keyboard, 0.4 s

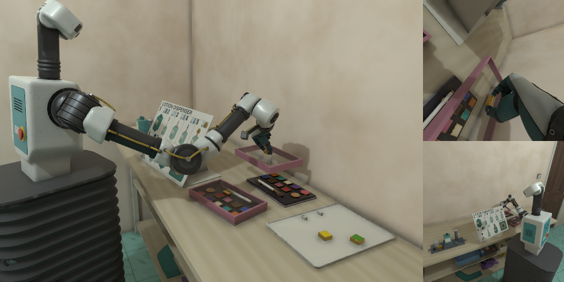R 218 399 1146, 47 86 21, -46 3 89, 12, tips 15 28 124, 15 65 125, 7 44 63, -10 43 56, -22 42 51. Base. Camera 534, 0 30 95, 100 -1 0

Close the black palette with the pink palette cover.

> d29 f40 s59 x12
